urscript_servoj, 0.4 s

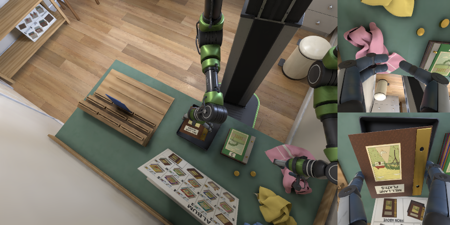R joints -20 -4 94 -36 -105 -71, 401 -164 95, -2 2 -100, 6 100 2, 126, tips 0 -74 145, 12 73 147, -12 73 146. L joints 15 6 87 39 -105 76, 480 259 121, 0 0 -100, -8 -100 0, 21, tips 0 19 129, 12 -19 131, -12 -19 130. Torso joints 795. Base. Camera 677 -95 1011, -29 -23 -93, -36 92 -12
servoj([-0.3578, -0.0785, 1.6438, -0.6316, -1.8405, -1.2422]) # right
rq_move(0) # right
set_thumb([0.000, -0.074, 0.145]) # right
set_index([0.012, 0.073, 0.147]) # right
set_middle([-0.012, 0.073, 0.146]) # right
servoj([0.2636, 0.0983, 1.5173, 0.6766, -1.8244, 1.3297]) # left
rq_move(213) # left
set_thumb([0.000, 0.019, 0.129]) # left
set_index([0.012, -0.019, 0.131]) # left
set_middle([-0.012, -0.019, 0.130]) # left
set_torso([0.795])
set_base([0.000, 0.000, 0.0000])

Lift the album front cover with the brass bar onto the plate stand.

servoj([-0.0969, -0.1754, 1.7076, -0.6665, -1.6960, -1.3900]) # right
rq_move(21) # right
set_thumb([0.000, -0.064, 0.149]) # right
set_index([0.012, 0.067, 0.149]) # right
set_middle([-0.012, 0.063, 0.149]) # right
servoj([0.2634, 0.0990, 1.5159, 0.6762, -1.8239, 1.3295]) # left
set_thumb([0.000, 0.019, 0.130]) # left
set_index([0.012, -0.018, 0.131]) # left
set_middle([-0.012, -0.018, 0.130]) # left
